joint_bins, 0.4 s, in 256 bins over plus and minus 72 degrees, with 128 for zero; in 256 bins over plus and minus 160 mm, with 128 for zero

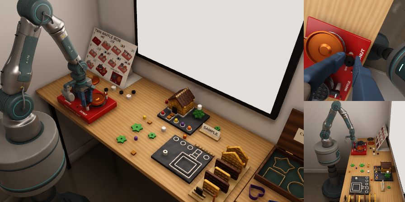R joints -10 26 136 -1 18 -89, 391 64 102, 0 0 -100, -99 -16 0, 25. Torso joints 271. Base. Camera -185 -1105 1139, 53 56 -63, 73 -68 0

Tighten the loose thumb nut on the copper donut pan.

125 129 126 127 130 222 32 128 128 128 128
